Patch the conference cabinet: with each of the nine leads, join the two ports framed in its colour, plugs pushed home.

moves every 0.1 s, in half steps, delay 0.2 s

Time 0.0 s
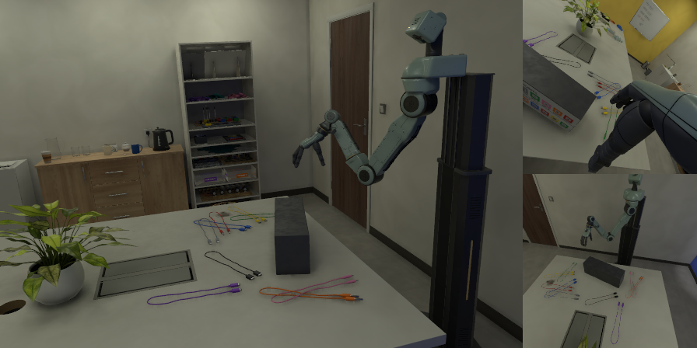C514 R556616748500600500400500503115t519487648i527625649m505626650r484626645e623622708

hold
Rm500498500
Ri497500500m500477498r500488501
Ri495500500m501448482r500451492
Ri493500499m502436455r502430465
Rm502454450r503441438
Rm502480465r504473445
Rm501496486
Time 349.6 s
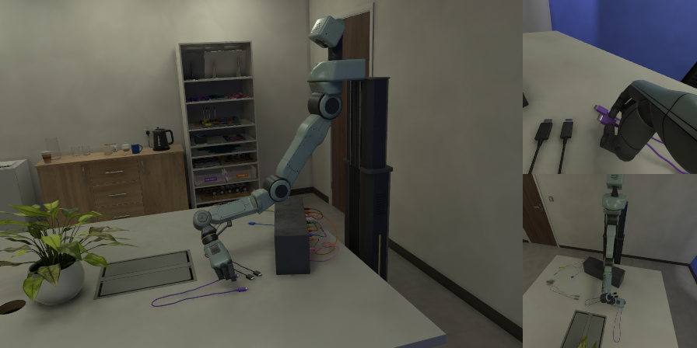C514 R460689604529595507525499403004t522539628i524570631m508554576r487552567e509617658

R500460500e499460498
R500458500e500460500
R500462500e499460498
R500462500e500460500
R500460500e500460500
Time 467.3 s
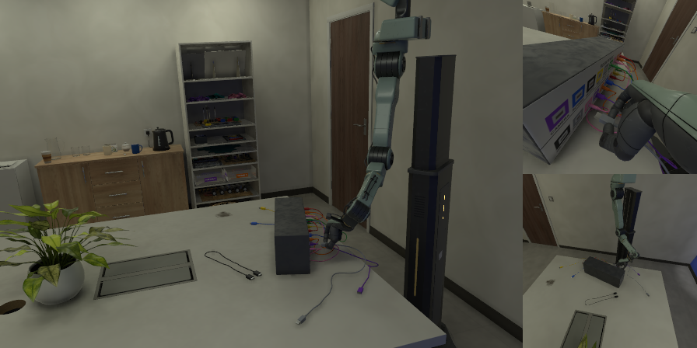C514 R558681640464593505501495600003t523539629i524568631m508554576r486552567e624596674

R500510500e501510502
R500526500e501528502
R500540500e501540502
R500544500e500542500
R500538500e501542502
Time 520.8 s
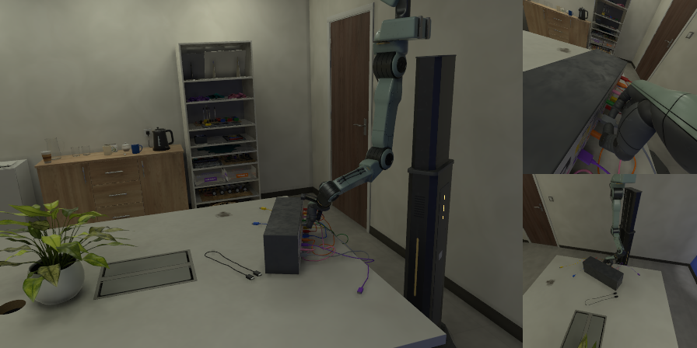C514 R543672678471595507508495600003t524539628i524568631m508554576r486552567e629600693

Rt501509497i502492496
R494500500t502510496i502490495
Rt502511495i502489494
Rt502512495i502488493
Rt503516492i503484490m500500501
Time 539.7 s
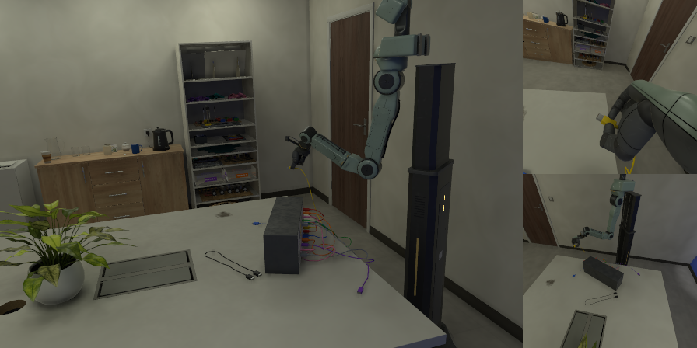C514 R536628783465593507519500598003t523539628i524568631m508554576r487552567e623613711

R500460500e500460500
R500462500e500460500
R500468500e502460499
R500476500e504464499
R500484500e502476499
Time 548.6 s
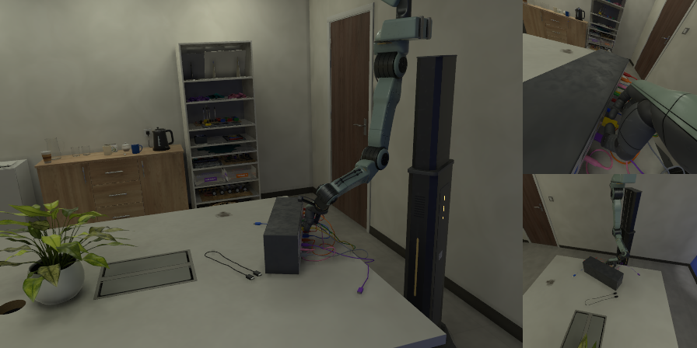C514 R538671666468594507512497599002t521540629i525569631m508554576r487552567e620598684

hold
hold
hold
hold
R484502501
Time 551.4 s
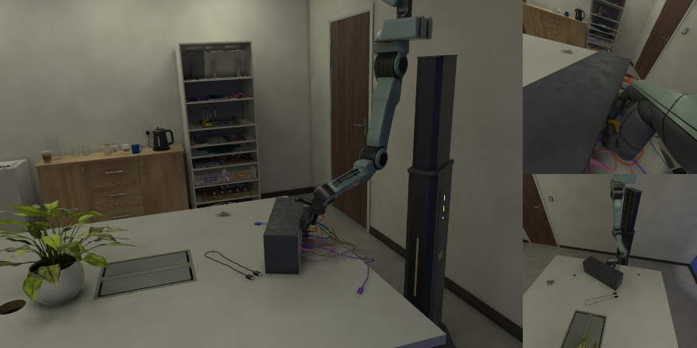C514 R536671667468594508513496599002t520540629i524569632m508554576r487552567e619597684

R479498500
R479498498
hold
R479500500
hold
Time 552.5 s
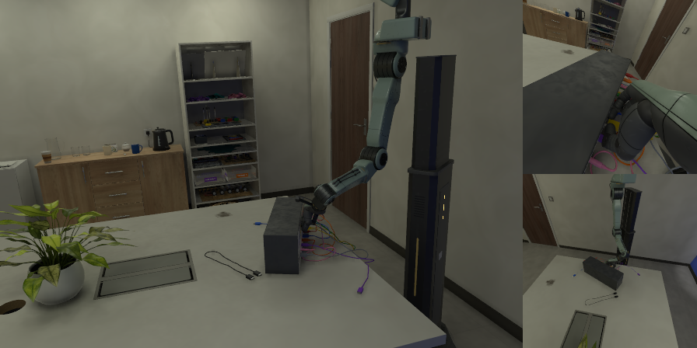C514 R536671667467594507513497599002t520540629i524569632m508554576r487552567e619598684

Rt500499500
Rt500499500i500501500
Rt500497500i500503500
Rt501493499i499509499m500499504r500499503
Rt502495499i499510498m500498508r500499506
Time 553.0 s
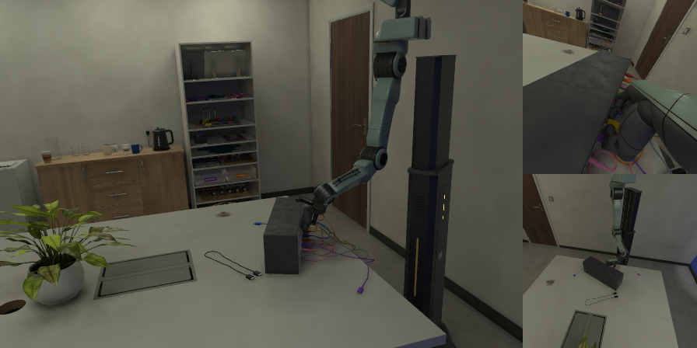C514 R536671666468594507512497599006t520538629i524570632m508554576r487552567e620598684

Rt502499500m500498509r500499507
R504502501498502499500t501503501i499506500m500499508r500499507
R518502499496508493500m500500506r500499506
R532502497494514485500r500498504
R536504494490518480500i500499501r500499503
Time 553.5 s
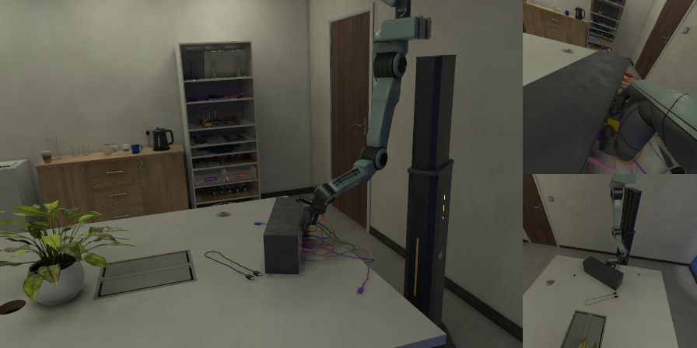C514 R538671666470595507515497599012t522536629i523580630m508552587r487550577e619598684

R532508495489520478500i500501500m500500501
R518508497490520480500t500503499i500496500
R504506499491516484500i500495500
R500502500495510489500
R500500500i500495500
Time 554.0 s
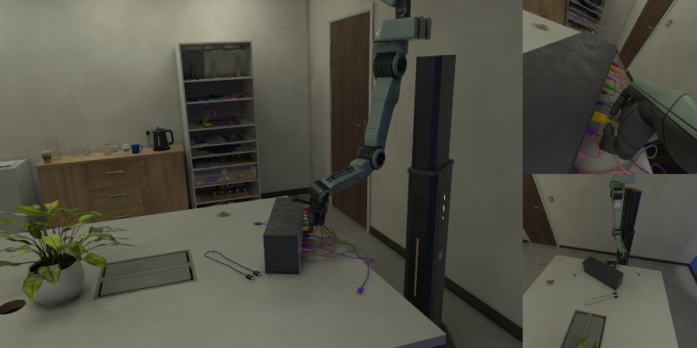C514 R545673665488599502531502595008t522538629i523578630m508552589r487549580e615596682

Ri500496500
Rt500501500
Rt500497500i500499500
Rt501504498i501494498m500500499r500500498
Rt501500500i500499500m500501500r500499500
Rt500501499i500498499r500499500
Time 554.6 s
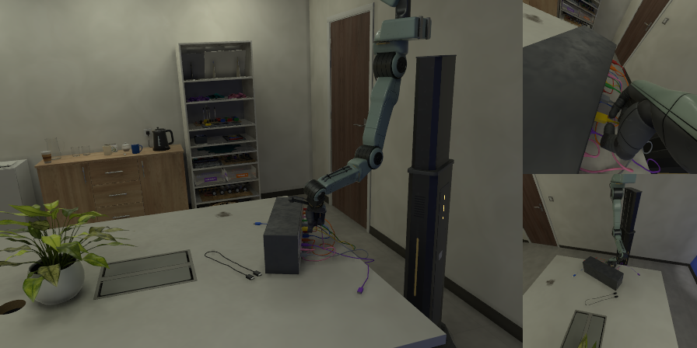C514 R546673665490599502533502594005t522538628i524573630m508552589r487549580e613596682

Rt500500501i500503501r500500501
R500504500
R498506501i500499501
Rt500504500i500496500
Rt500505500i500495500
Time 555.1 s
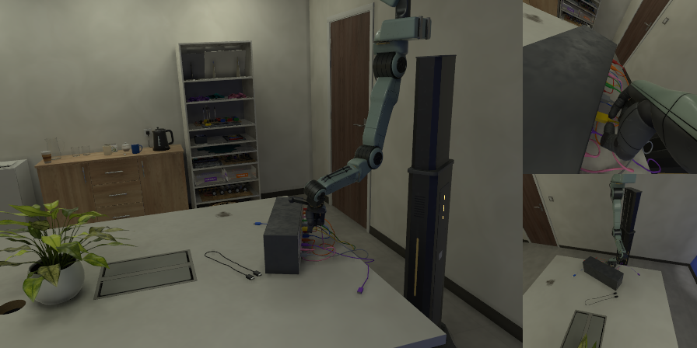C514 R545674665490599502533502594003t522541628i524572631m508553589r487548580e613596682

Ri501495500
R501500502t500499500i500499500
Rt502510495i502489494m500500498r500500498
Rt503521487i504480486m500500496r500500496
Rt505528482i506475481
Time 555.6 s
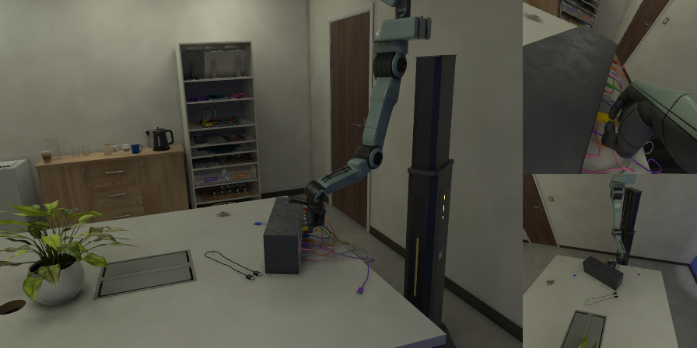C514 R545674665490599502533502594000t522544628i525566630m508553589r487548579e613596682

R498500499m500500496r500500496
R495498497t505525484i505476483m500500496r500500497
R491498497500502500500m500500496r500500497
R489498497m500500496r500501497
R484496496498502501500t506525484m500500496r500501497
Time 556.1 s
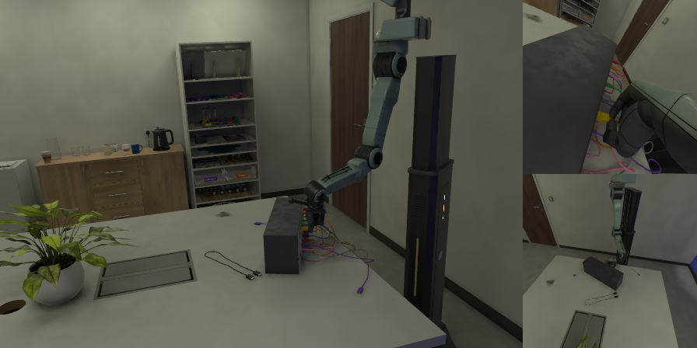C514 R545674665490599502534502594000t520548626i525565629m508553582r487548573e613595681

R480496497498502501500
R479498498500502500500i506475482m500500497r500501497
R477498499500502500500
R474498497i506474481m500501498r500501498
hold
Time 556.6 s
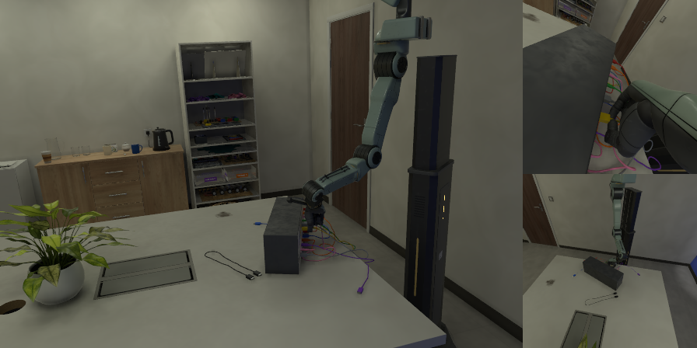C514 R544673665490599502536502593000t518549626i525566630m508553577r487550569e611595681

Rr500502499
hold
hold
R475498495498502501500
R475498493
R475496493498502501500
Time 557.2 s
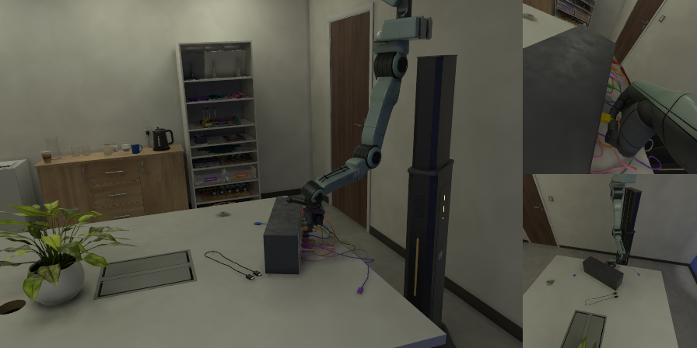C514 R544674665490599502538502593000t518549626i525566630m508554576r487552567e610595680

R481498493499504498500
R481496493
R481496493498502501500
hold
hold
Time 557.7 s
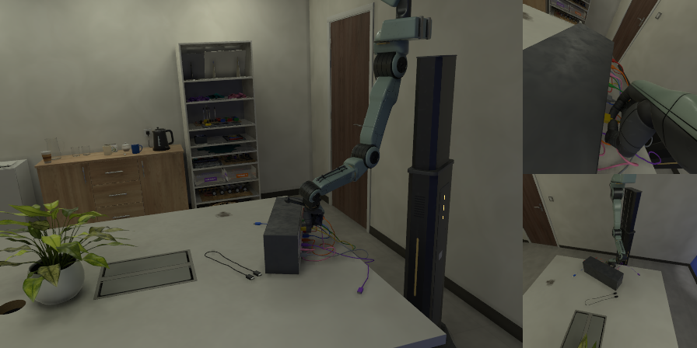C514 R543674664490599502541502591000t518549626i525566630m508554576r487552567e608594679

R491498497
R500500500i506474481
R500500500t507517490i505481487m500499503r500498502
R502498499t504503498i501495496m500500507r500497508
R506484500498498501500t503492502i499506500m500499512r500499508
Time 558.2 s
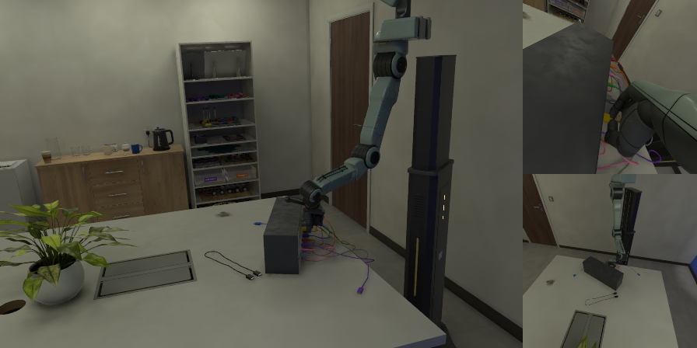C514 R543674664489599502541503591000t519549626i525566630m508553578r487551569e609594680

R511472503494496502500t503491502i499508500r500498509
R513466517488492503500t502491502i499508501
R514472533485488505500t501495501i500504501m499500502
R512486547481486508500t500499500i500501500r500500501
R509500552482484510500t500501500i500499500m500500501
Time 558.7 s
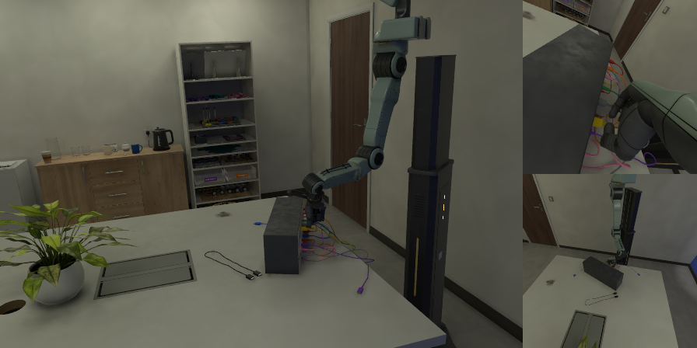C514 R546667668486599491534514593006t523538629i524574631m508553589r487548579e618598687

R506514542488488508500
R502526529491494505500
R500532513
R499530504
R498516501
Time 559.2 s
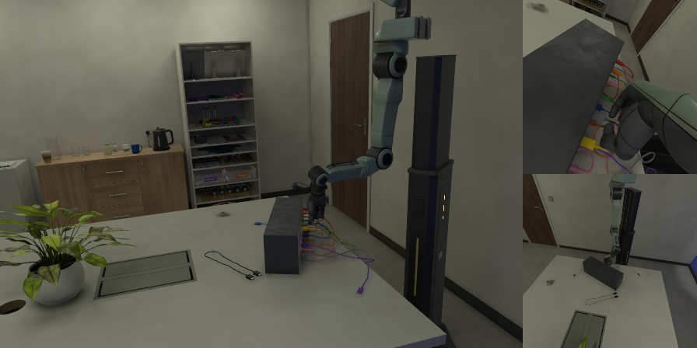C514 R547671676483596480526524593005t523539629i524573631m508553589r487548579e629600696

hold
R500504500500498500500
hold
hold
R498502501498500501500
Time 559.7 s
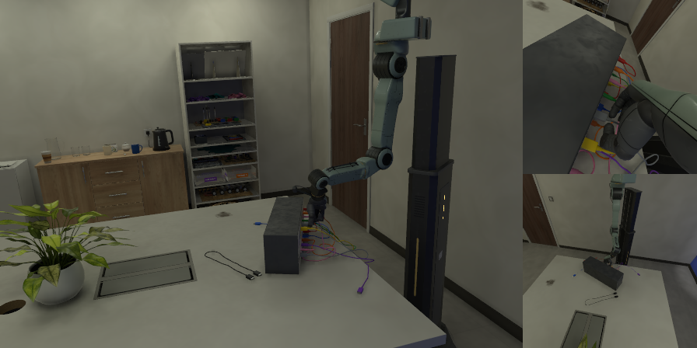C514 R547673676483597481526523594005t523539629i524573631m508553589r487548579e629600695

Rt499501500i500498500
Rt500504500i501495500
hold
Rt500504500i501495500
Rt500503500i501495500
Rt500503500i501495500
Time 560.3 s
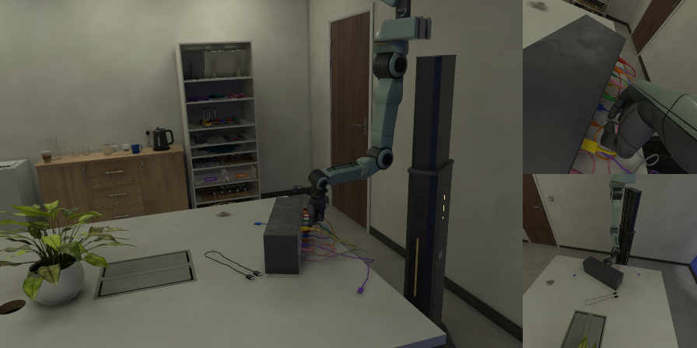C514 R547673676483597481526523594000t523543629i525569631m508553589r487548579e629600696

Rt500504500i500498500
Rt501505497i501495497m500500499
Rt502517490i503484490m500500497r500501497
Rt504526483i505475482m500500496r500500496
R498502499t505528481i506474480m500500496
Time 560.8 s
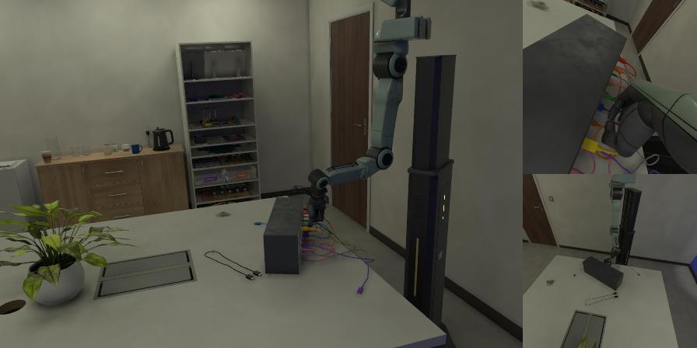C514 R547673676483596480526524594000t522546628i525565630m508553588r487549579e629600696

R493500498500502500500m500500496r500500497
R489498497499504498500m500500496r500500497
R484498496498506499500t505526482i506474481m500500496r500500497
R480496496498506501500m500500496r500501497
R475496495498506501500m500500496r500501497
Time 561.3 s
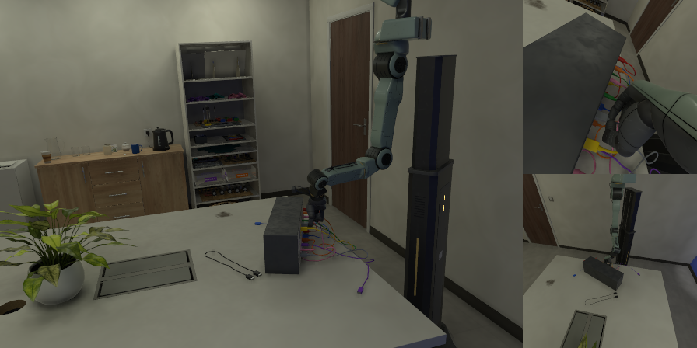C514 R546673676483597480529524593000t522548628i525565630m508553581r487549573e627600695

R474496495498506499500
R474496495m500501497r500501497
hold
hold
Rr500501499
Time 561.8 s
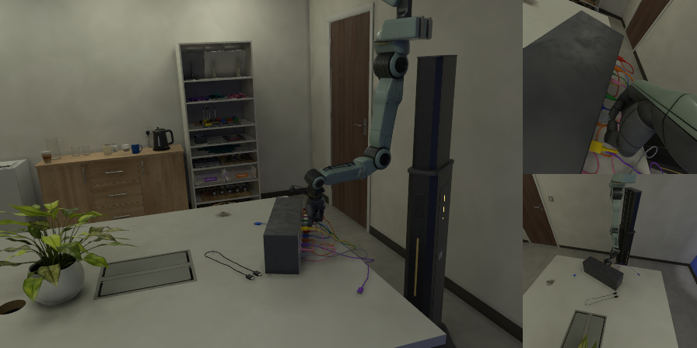C514 R545673676483597480533524591000t519549627i525565630m508554576r487550569e625600694

hold
R489500497
R498500499t508525483
R500500500t506518489i504481487m500499503r500499502
R500498500t504504497i501496496m500498508r500498507
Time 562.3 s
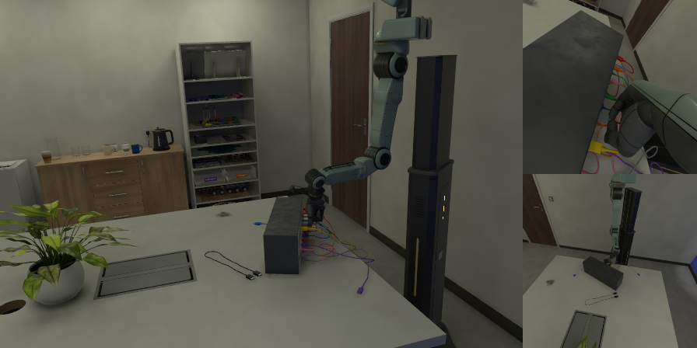C514 R546673676482596480533525591000t519548627i525565630m508554576r487551568e626600695

R502488499t503493501i499507500m500500509r500498510
R504474501t503492501i499509500m500500507r500500508
R506454507500498500500t502492502i499508501m500500506r500499505
R505440517502496499500t500496501i499503501
R493436540502492499500t500499500
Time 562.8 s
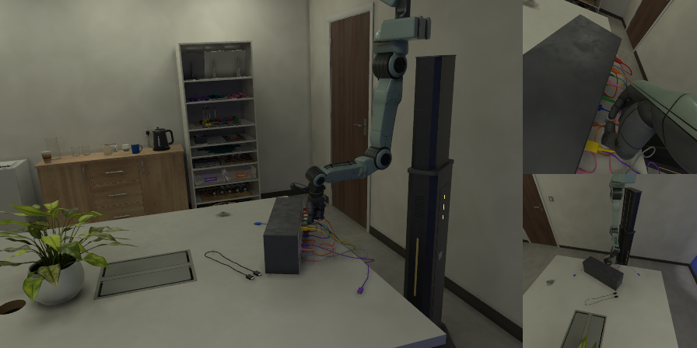C514 R547665677483596480532525592004t522540629i524574631m508552588r487549579e628600696

R481438562502488499500t500499500i500501500
R475440576504486499500t500497500i500503500
R472442581504484499500
R470446582504482499500
R469448584506480498500
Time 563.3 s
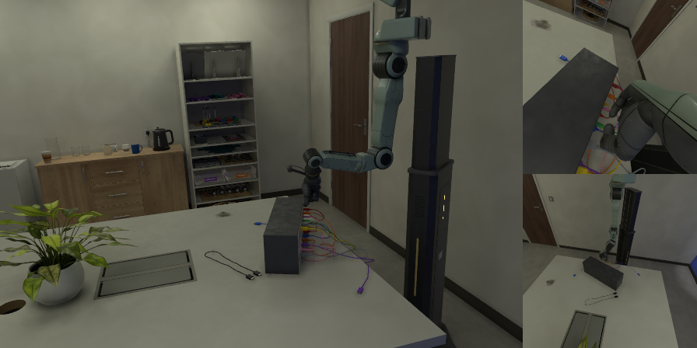C514 R541649695486597479519523595008t522537629i524576631m508552589r487548579e630601698

R469450586506476500500
R467452587506474500500
R468456589506474500500
R468460589507474502500
R467462591507472502500
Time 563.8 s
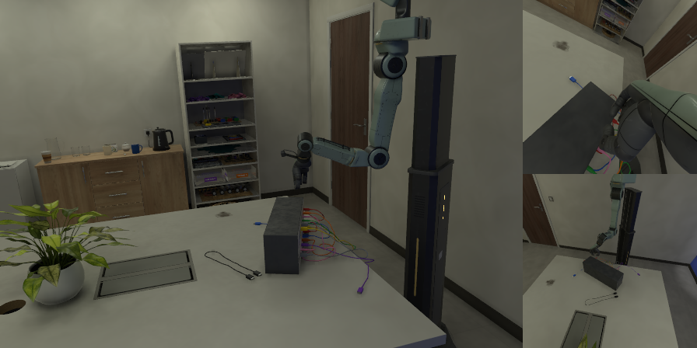C514 R534636717491598480499520598009t522536629i524576631m508552589r487548579e625600701

R465464592509470502500
R465468594509468502500
R465472594507468502500
R464476596507468502500
R464480596507466504500
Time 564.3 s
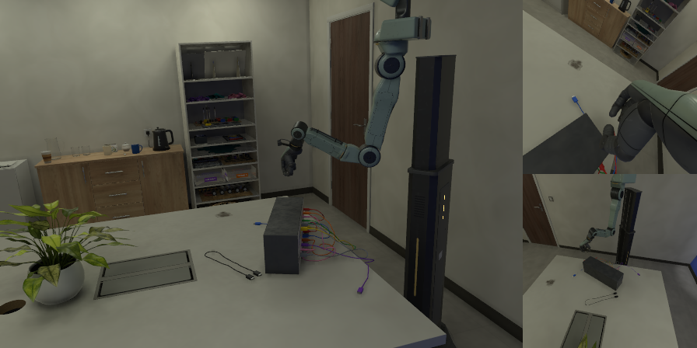C514 R523626745496599484467514593009t522536629i524576631m508552589r487548579e618599706

R464484596507466504500
R464488598507468504500
R464494598506468505500
R464498598506468505500
R463502599506470507500
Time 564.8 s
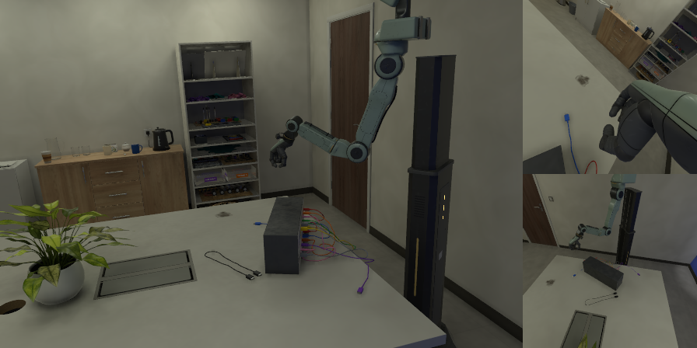C514 R515623769498599487442509581009t522536629i524576631m508552589r487548579e608595718

R463506599506472507500
R464510596506472505500
R464512596504474505500
R465518594504478505500
R468520589504480505500
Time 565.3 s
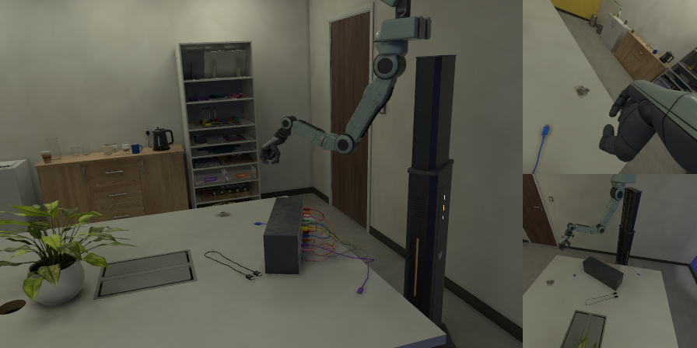C514 R505625796498600491421504562009t522536629i524576631m508552589r487548579e598586734

R471522578504484505500
R474524568503488503500
R480522552501492504500
R486516536501496504500
R493510519502498501500
